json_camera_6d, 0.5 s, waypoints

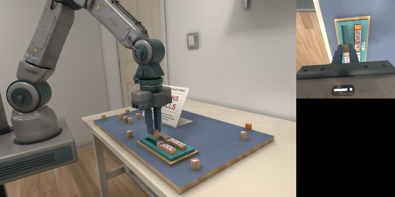R 17 90 576, 7 97 23, 84 -18 52, 16. Base. Camera 299, -7 -97 -22
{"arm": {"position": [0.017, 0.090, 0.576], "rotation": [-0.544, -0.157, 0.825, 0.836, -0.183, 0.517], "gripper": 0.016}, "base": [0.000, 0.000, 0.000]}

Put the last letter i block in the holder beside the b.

{"arm": {"position": [0.019, 0.103, 0.577], "rotation": [-0.542, -0.154, 0.826, 0.837, -0.183, 0.516], "gripper": 0.000}, "base": [0.001, 0.000, 0.000]}
